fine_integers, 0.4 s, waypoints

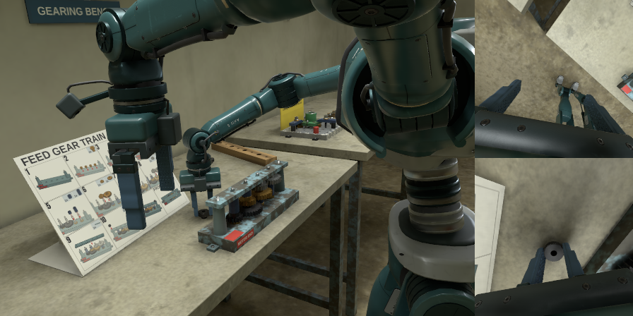R 540 -119 21, 0 0 -100, -91 -41 0, 31. L 370 380 290, 0 0 -100, 19 -98 0, 110. Base. Camera 97 792 492, 32 -90 -30, -94 -32 -6
53971,-11892,2130,26331,-17103,-57,3073,36960,38037,29039,-31241,-3069,7,11000,0,0,0

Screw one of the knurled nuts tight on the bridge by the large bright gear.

53767,-12046,5449,26274,-17179,-52,0,36970,38032,29042,-31242,-3069,6,11000,6,56,-3
